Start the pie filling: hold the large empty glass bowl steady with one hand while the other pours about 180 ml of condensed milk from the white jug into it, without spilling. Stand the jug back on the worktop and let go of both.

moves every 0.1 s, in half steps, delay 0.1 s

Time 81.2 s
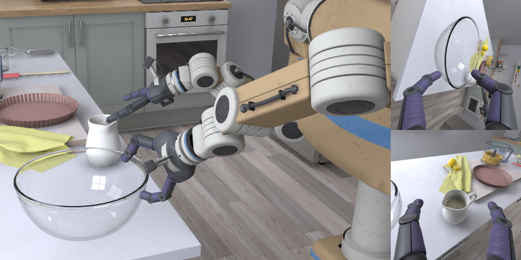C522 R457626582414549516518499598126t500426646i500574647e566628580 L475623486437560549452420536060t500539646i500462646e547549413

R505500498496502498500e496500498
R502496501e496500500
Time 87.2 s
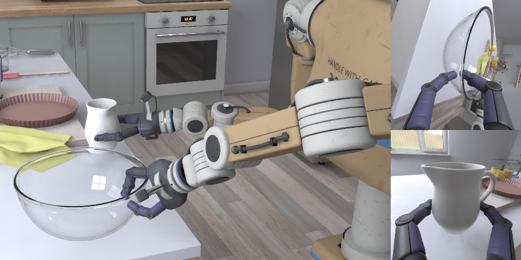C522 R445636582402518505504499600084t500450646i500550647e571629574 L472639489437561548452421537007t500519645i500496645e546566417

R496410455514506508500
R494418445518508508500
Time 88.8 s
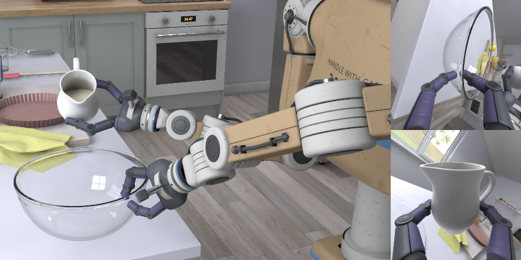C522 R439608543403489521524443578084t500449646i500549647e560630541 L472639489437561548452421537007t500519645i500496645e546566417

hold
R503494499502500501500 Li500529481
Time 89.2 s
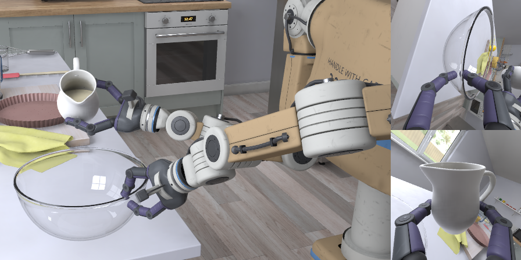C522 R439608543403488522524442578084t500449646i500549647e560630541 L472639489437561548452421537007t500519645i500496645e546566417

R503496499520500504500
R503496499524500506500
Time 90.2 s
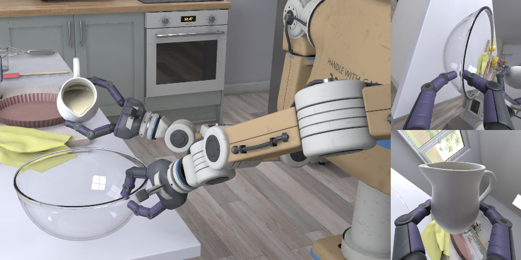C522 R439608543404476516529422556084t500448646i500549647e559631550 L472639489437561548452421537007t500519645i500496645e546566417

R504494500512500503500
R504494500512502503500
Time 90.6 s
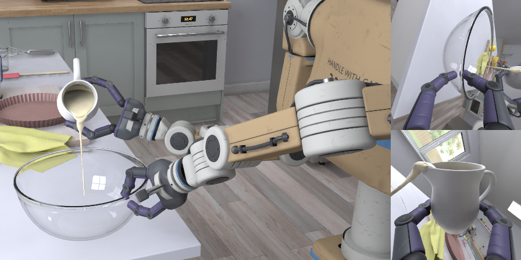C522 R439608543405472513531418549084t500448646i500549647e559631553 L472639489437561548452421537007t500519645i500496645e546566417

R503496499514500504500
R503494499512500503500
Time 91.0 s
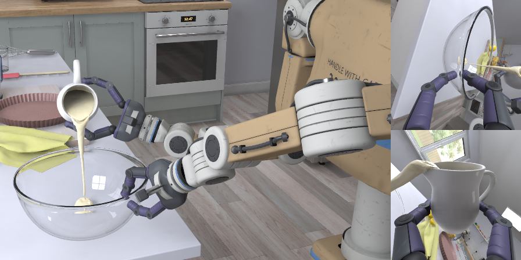C522 R439608543405469510532415541084t500448646i500549647e559631555 L472639489438561548451421537006t500519645i500496645e546566417

R503494499512500503500
R503494499514500504500
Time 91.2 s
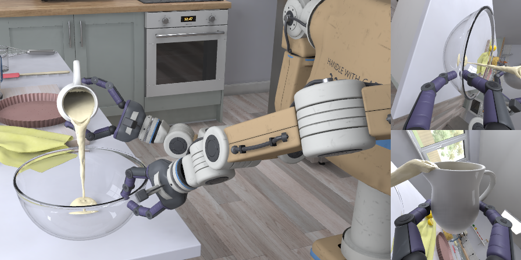C522 R439608543406468509533413536084t500448646i500549647e558631557 L472639489438561548451421537006t500518645i500495645e546566417

R503494499514500504500
R504494500512500503500
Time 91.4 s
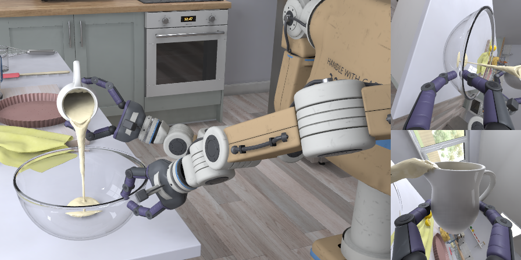C522 R439608543406466507534412532084t500448646i500549647e558631558 L472639489438561548451421537006t500518645i500495645e546566417

R504494500512500503500
R503496499510500502500
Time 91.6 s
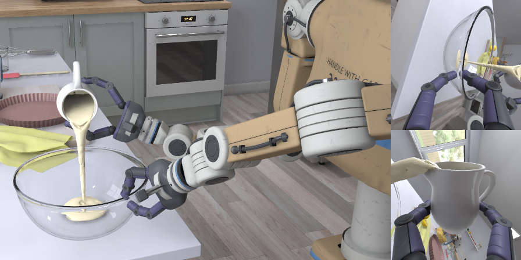C522 R439608543407465506535411528084t500448646i500549647e558631559 L472639489438561548451421537006t500518645i500495645e546566417

hold
hold
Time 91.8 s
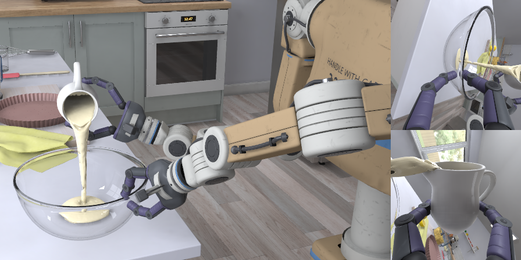C522 R439608543407464504536410525084t500448646i500549647e558631560 L472639489437561548451421537006t500518645i500495645e546566417

hold
hold
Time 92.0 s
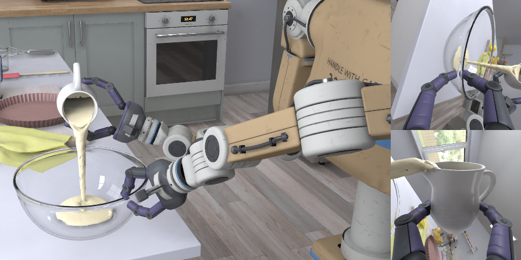C522 R439608543407464504536410525084t500448646i500549647e558631560 L472639489438561548451421537006t500518645i500495645e546566417

hold
hold
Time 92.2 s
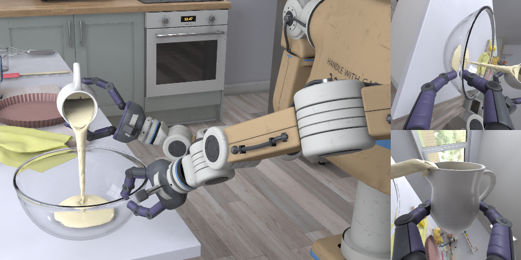C522 R439608543407464504536410525084t500448646i500549647e558631560 L472639489437561548451421537006t500518645i500495645e546566417

hold
hold
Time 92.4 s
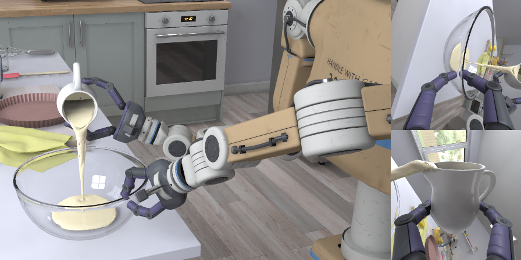C522 R439608543407464504536410525084t500448646i500549647e558631560 L472639489437561548451421537006t500518645i500495645e546566417

hold
hold
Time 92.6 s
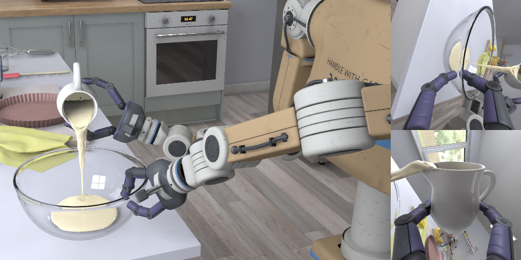C522 R439608543407464504536410525084t500448646i500549647e558631560 L472639489437561548451421537006t500518645i500495645e546566417

hold
hold
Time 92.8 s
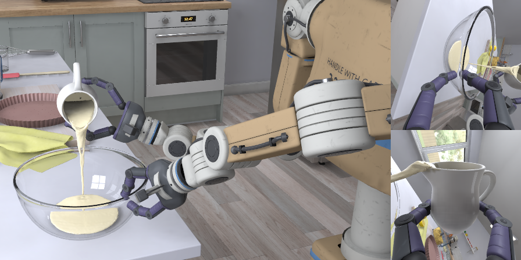C522 R439608543407464504536410525084t500448646i500549647e558631560 L472639489437561548451421537006t500518645i500495645e546566417

Lt500475487i500528483
hold
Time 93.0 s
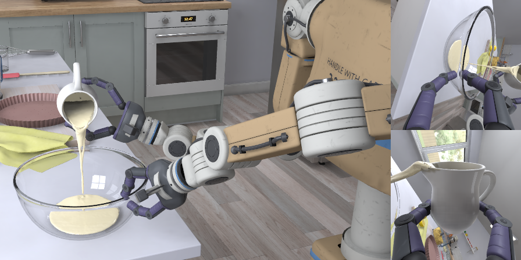C522 R439608543407464504536410525084t500448646i500549647e558631560 L472639489437561548451421537006t500518645i500495645e546566417

hold
hold
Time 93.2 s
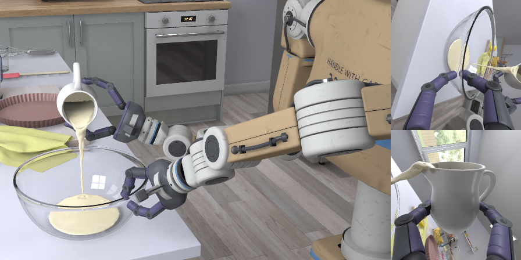C522 R439608543407464504536410525084t500448646i500549647e558631560 L472639489438561548451421537006t500518645i500495645e546566417

hold
hold
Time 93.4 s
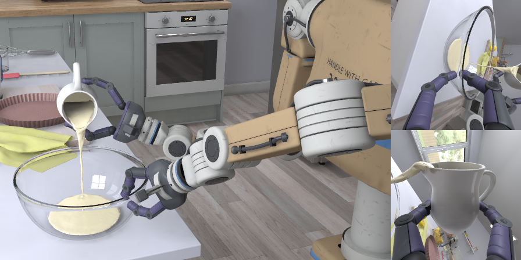C522 R439608543407464504536410525084t500448646i500549647e558631560 L472639489438561548451421537006t500518645i500495645e546566417

hold
hold
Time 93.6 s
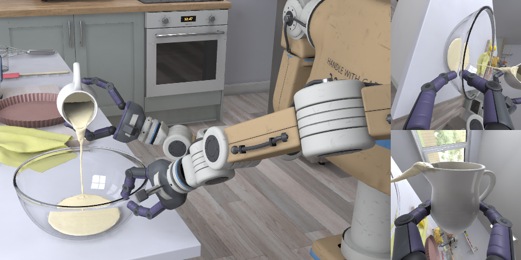C522 R439608543407464504536410525084t500448646i500549647e558631560 L472639489438561548451421537006t500518645i500495645e546566417

hold
hold
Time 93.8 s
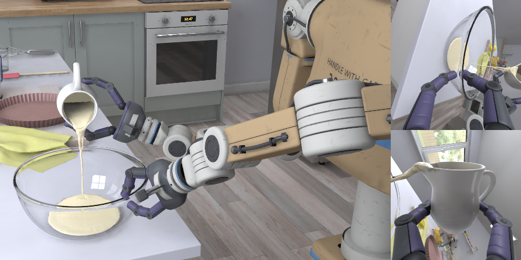C522 R439608543407464504536410525084t500448646i500549647e558631560 L472639489438561548451421537006t500518645i500495645e546566417

hold
hold
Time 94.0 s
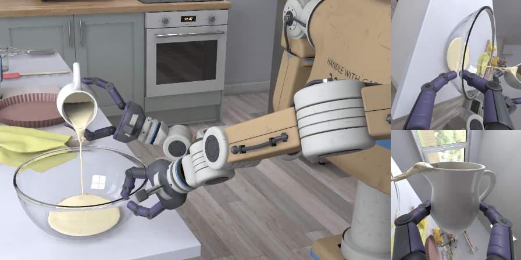C522 R439608543407464504536410525084t500448646i500549647e558631560 L472639489438561548451421537006t500518645i500495645e546566417

hold
hold
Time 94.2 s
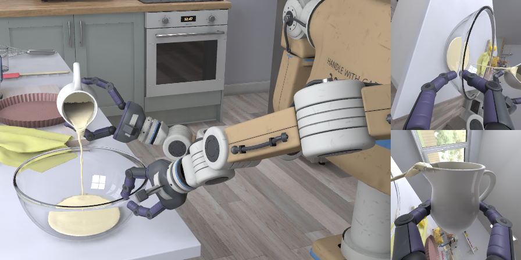C522 R439608543407464504536410525084t500448646i500549647e558631560 L472639489438561548451421537006t500518645i500495645e546566417

hold
hold
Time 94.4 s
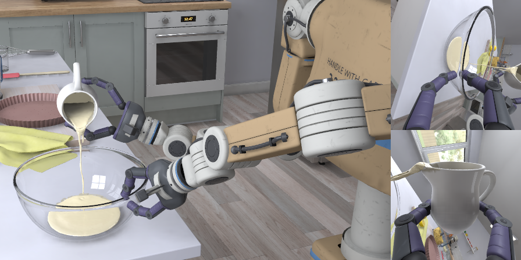C522 R439608543407464504536410525084t500448646i500549647e558631560 L472639489438561548451421537006t500518645i500495645e546566417

hold
R503494499496500500500
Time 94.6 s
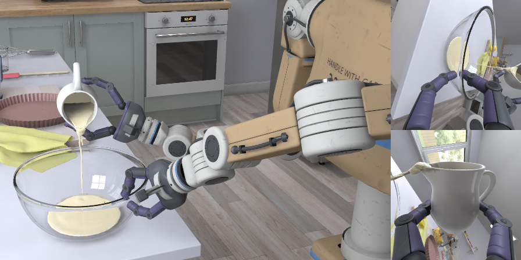C522 R439608543407464504536410525084t500448646i500549647e558631560 L472639489438561548451421537006t500518645i500495645e546566417

R503494499490500498500
R503494497484500497500
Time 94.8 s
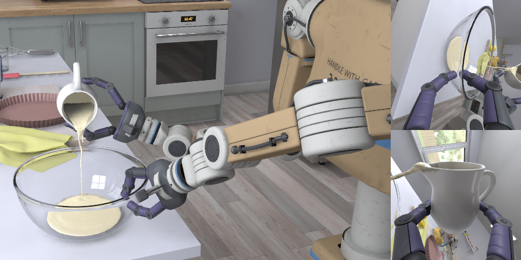C522 R439608543407464505536410526084t500448646i500549647e558631560 L472639489438561548451421537006t500518645i500495645e546566417

R505492498478500495500
R505492498472500494500
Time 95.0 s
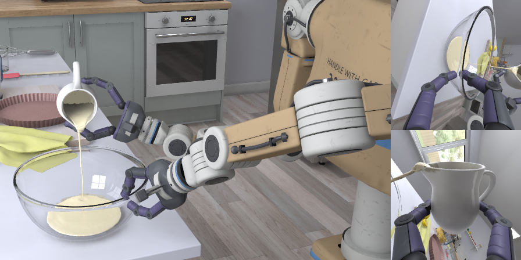C522 R439608543406467508534412533084t500448646i500549647e559631557 L472639489438561548451421537006t500518645i500495645e546566417

R503494497470500493500
R503494497470500493500
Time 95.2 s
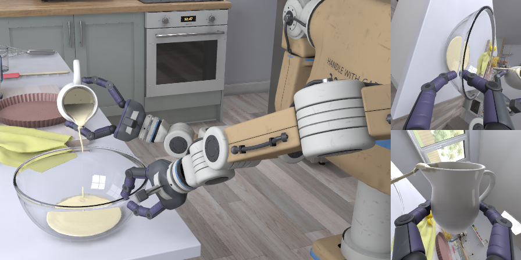C522 R439608543405470511532415543084t500448646i500549647e559631553 L472639489438561548451421537006t500518645i500495645e546566417

R503492497468500493500
R503492497468500493500
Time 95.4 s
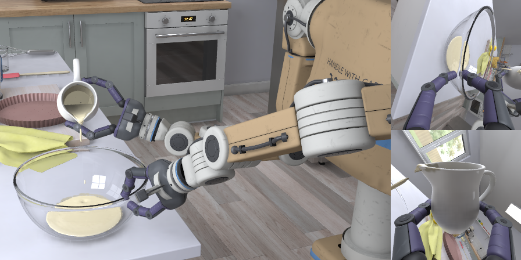C522 R439608543404474514529420553084t500448646i500549647e560631550 L472639489438561548451421537006t500518645i500495645e546566417

R503492497469500495500
R503492499469500495500
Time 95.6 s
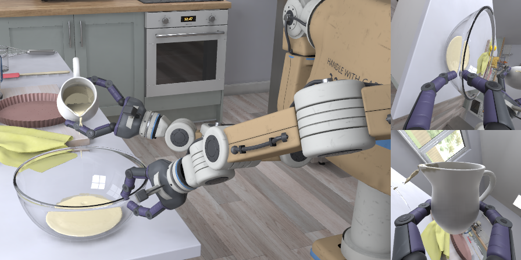C522 R439608543404479517527427562084t500448646i500549647e560631546 L472639489438561548451421537006t500518645i500495645e546566417

R503492497468500493500
R503494497470500493500
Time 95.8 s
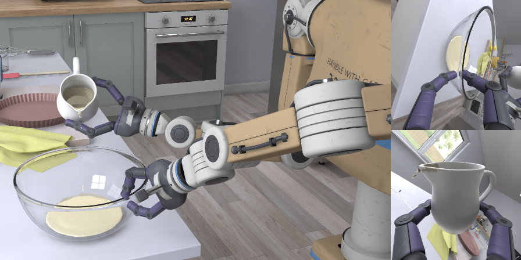C522 R439608543403483520526434571084t500448646i500549647e560630543 L472639489438561548451421537006t500518645i500495645e546566417

R504494500470500493500e489498486
R504492500470500493500e484500497
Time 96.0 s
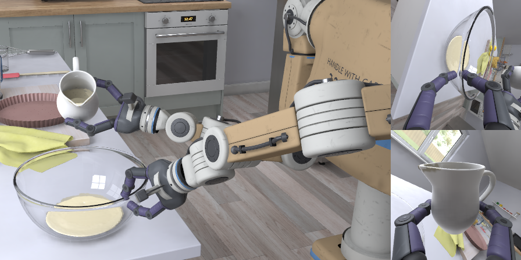C522 R439608543403488521524442578084t500448646i500549647e560630541 L472639489438561548451421537006t500518645i500495645e546566417

R505490504470500493500e485498494
R507490523468500493500e491498496
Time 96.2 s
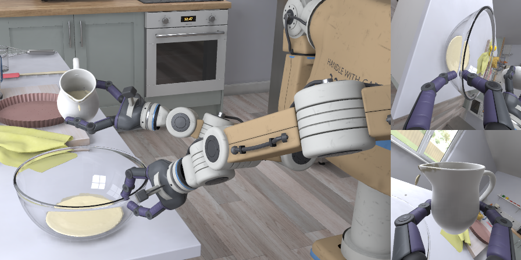C522 R439607543403494522522451584084t500448646i500549647e559630541 L472639489438561548451421537006t500518645i500495645e546566417

R509490543468500493500
R513494560470498493500
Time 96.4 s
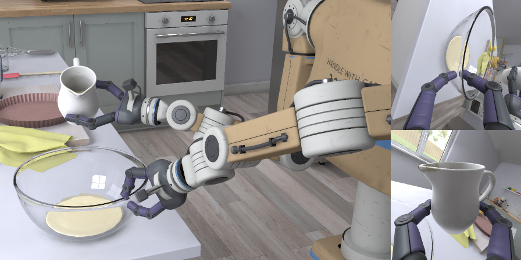C522 R440607546403499522521461590084t500448646i500549647e558630541 L472639489438561548451421537006t500518645i500495645e546566417

R516504573470494493500
R516518577472492494500
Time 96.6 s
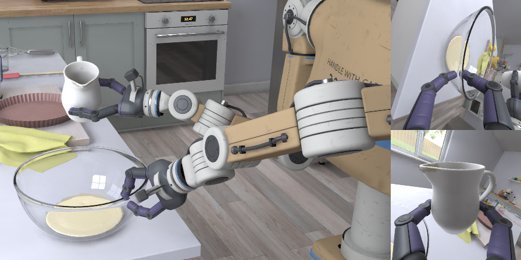C522 R441608554402505521519472594084t500448646i500549647e560631548 L472639489438561548451421537006t500518645i500495645e546566417

R516530582475490493500
R516544577476490494500
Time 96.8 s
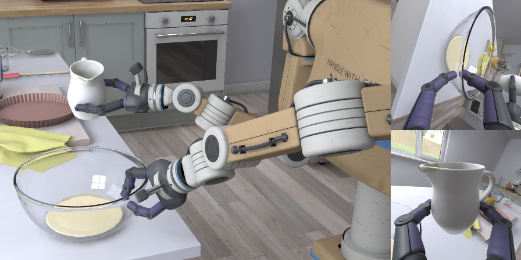C522 R442611562402509517515481597084t500448646i500549647e562632560 L472639489438561548451421537006t500518645i500495645e546566417

R515558570479490493500
R512570562481490494500
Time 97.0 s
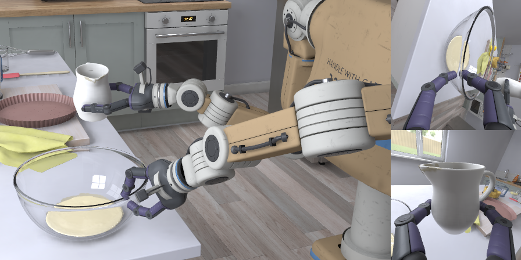C522 R443617571402513512511489599084t500448646i500549647e567630572 L472639490438561548451421537006t500518645i500495645e546566417

R512574551485490495500
R510580542488494497500
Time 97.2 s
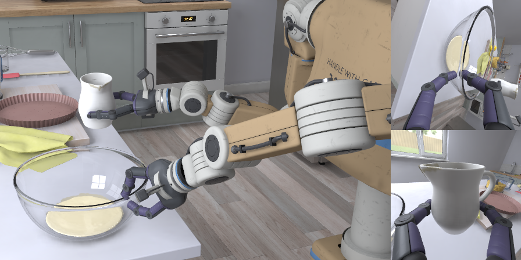C522 R444625577401516507506496600084t500449646i500549647e570628579 L472639490438561548451421537006t500518645i500495645e546566417

R510584533493496497500
R507578523 Li500527484
